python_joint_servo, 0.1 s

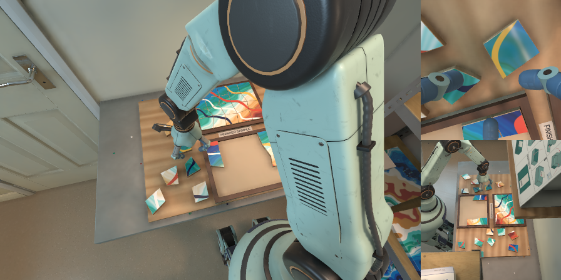R joints -27 24 119 -8 30 85, 359 193 67, 1 -1 -100, 64 -77 1, 62, tips 0 -39 141, 34 20 141, -34 19 141. Torso joints 273. Base. Camera 37 195 685, 47 -11 -87, -23 -97 0
arm.servo_j([-0.476, 0.417, 2.083, -0.147, 0.518, 1.479])
arm.gripper.move(0.062)
arm.move_thumb(0.000, -0.039, 0.141)
arm.move_index(0.034, 0.020, 0.141)
arm.move_middle(-0.034, 0.019, 0.141)
torso.move(0.273)
base.move(0.000, 0.000, 0.000)

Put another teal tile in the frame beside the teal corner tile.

arm.servo_j([-0.508, 0.499, 1.962, -0.129, 0.557, 1.831])
arm.move_index(0.034, 0.019, 0.141)
